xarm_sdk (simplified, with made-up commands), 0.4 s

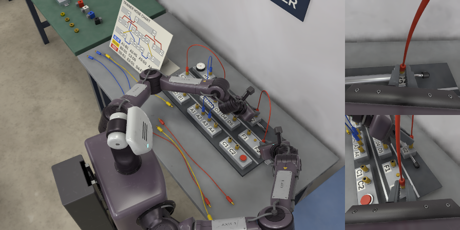R 604 22 82, 14 72 -68, 99 -16 3, 12. L 662 176 83, 73 2 -68, 3 -100 0, 12. Base. Camera -22 -532 1333, 23 55 -80, 90 -43 -4
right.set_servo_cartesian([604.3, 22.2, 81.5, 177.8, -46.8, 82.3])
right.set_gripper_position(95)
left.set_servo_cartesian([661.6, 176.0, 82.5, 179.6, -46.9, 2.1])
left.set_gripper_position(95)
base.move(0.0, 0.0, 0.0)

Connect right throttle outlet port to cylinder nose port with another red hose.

right.set_servo_cartesian([604.9, 21.9, 78.4, 180.1, -45.4, 80.6])
right.set_gripper_position(0)
left.set_servo_cartesian([659.6, 175.0, 55.5, 179.9, -43.1, -2.1])
left.set_gripper_position(2)
base.move(-0.1, 0.1, 0.0)
